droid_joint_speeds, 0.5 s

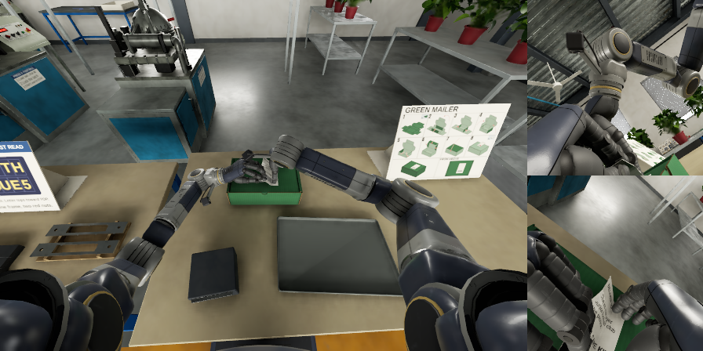R joints 22 67 -80 92 32 -83 64, 552 -41 878, 3 0 -100, 100 1 3, 74, tips 17 2 124, 21 91 125, 4 90 124, -13 92 122, -27 89 109. L joints 30 39 -56 54 140 -80 -104, 504 5 893, 1 -93 -38, 0 38 -93, 0, tips 16 -39 125, 20 -50 126, 5 -51 125, -13 -51 121, -27 -49 109. Torso joints 523. Base. Head 0 50. Camera 109 0 1380, 64 0 -77, 0 -100 0

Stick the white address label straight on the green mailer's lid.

[0.00, 0.00, 0.00, 0.00, 0.00, 0.00, 0.00, 0.28, -0.002, -0.008, -0.002, 0.000, 0.002, -0.001, 0.000, 0.002, 0.001, 0.000, 0.000, 0.000, 0.000, 0.000, 0.000, 0.00, 0.00, 0.01, 0.04, -0.01, 0.03, 0.03, 0.81, -0.001, 0.032, 0.003, 0.001, -0.031, 0.002, 0.000, -0.025, 0.001, 0.000, -0.026, 0.001, 0.001, -0.025, 0.000, 0.000, 0.000, 0.000, 0.000, 0.00, 0.00]
